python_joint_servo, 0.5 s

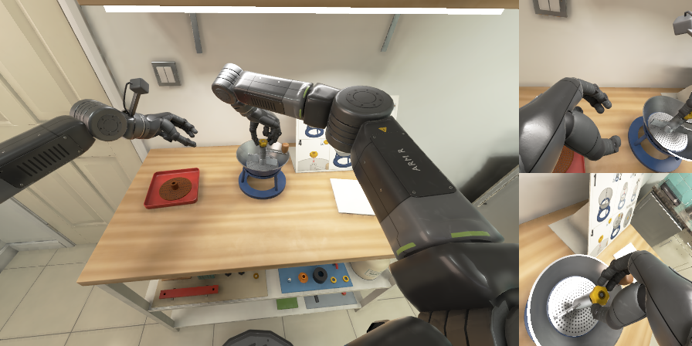R joints 101 19 -98 59 71 -113 125, 593 -231 197, 1 2 -100, -1 -100 -2, 28, tips 17 24 124, 24 68 125, 6 68 125, -10 42 56, -22 42 51. L joints 91 29 -83 80 86 -41 61, 614 -9 243, -6 -71 -71, -100 9 0, 44, tips 15 -17 124, 24 -76 125, 7 -76 125, -10 -40 66, -22 -39 60. Torso joints 317. Base. Head -20 41. Camera 85 -29 554, 69 -26 -68, -34 -94 1
right.servo_j([1.765, 0.326, -1.708, 1.033, 1.239, -1.965, 2.178])
right.gripper.move(0.028)
right.move_thumb(0.017, 0.024, 0.124)
right.move_index(0.024, 0.068, 0.125)
right.move_middle(0.006, 0.068, 0.125)
right.move_ring(-0.010, 0.042, 0.056)
right.move_little(-0.022, 0.042, 0.051)
left.servo_j([1.589, 0.514, -1.451, 1.390, 1.508, -0.709, 1.070])
left.gripper.move(0.044)
left.move_thumb(0.015, -0.017, 0.124)
left.move_index(0.024, -0.076, 0.125)
left.move_middle(0.007, -0.076, 0.125)
left.move_ring(-0.010, -0.040, 0.066)
left.move_little(-0.022, -0.039, 0.060)
torso.move(0.317)
base.move(0.000, 0.000, 0.000)
head.move(-0.346, 0.719)

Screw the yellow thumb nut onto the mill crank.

right.servo_j([1.764, 0.323, -1.708, 1.028, 1.239, -1.961, 2.173])
right.gripper.move(0.032)
right.move_thumb(0.016, 0.024, 0.124)
right.move_index(0.024, 0.070, 0.125)
right.move_middle(0.006, 0.071, 0.125)
right.move_ring(-0.010, 0.041, 0.062)
right.move_little(-0.021, 0.040, 0.057)
left.servo_j([1.588, 0.513, -1.451, 1.387, 1.510, -0.709, 1.068])
left.move_thumb(0.015, -0.018, 0.124)
left.move_ring(-0.010, -0.040, 0.065)
left.move_little(-0.021, -0.039, 0.060)
